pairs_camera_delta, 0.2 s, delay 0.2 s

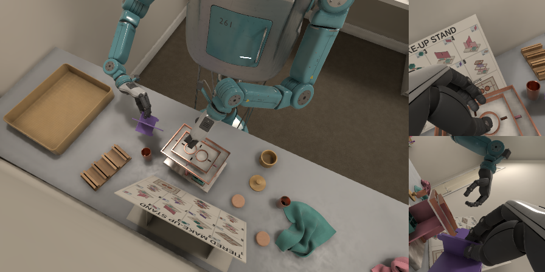R -232 -83 975, 23 93 27, 66 5 -75, 0, tips 16 41 125, 25 54 125, 9 53 126. L -44 -2 875, -32 22 92, 40 -85 35, 20, tips 16 -30 124, 23 -66 125, 6 -65 125. Base. Camera 1009, 6 -44 -90

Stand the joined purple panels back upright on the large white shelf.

R: position x=+8 y=-8 z=-24 rotation rx=+1.1 ry=+17.4 rz=-1.7 grip=+1 thumb thumb_x=+3 thumb_y=+26 thumb_z=-12 index index_x=-4 index_y=-11 index_z=-4 middle middle_x=-4 middle_y=-14 middle_z=-8 | L: position x=-6 y=-17 z=-3 rotation rx=+11.8 ry=-13.1 rz=-2.8 grip=+4 thumb thumb_x=-1 thumb_y=+3 thumb_z=+1 index index_x=+0 index_y=-1 index_z=+1 middle middle_x=+0 middle_y=-1 middle_z=+1 | base forward=+0 left=+0 turn_left=+0.0
